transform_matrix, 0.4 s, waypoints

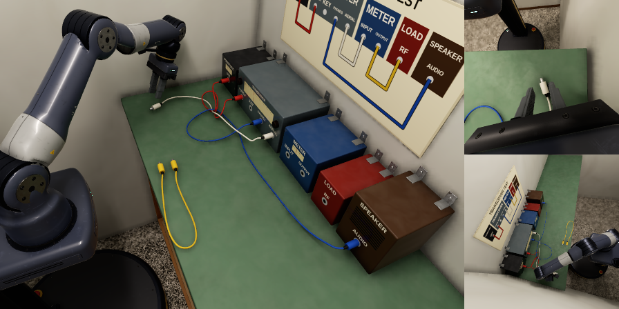R 454 371 68, -41 -13 -90, -30 95 0, 31. Base. Camera 294 -584 730, 31 62 -72, 91 -41 4
matrix: -0.861 -0.302 -0.409 0.454 -0.271 0.953 -0.133 0.371 0.430 -0.004 -0.903 0.068; gripper: 0.031
base: 0.000 0.000 0.000

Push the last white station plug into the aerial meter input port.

matrix: -0.861 -0.301 -0.409 0.454 -0.270 0.954 -0.134 0.372 0.431 -0.005 -0.902 0.066
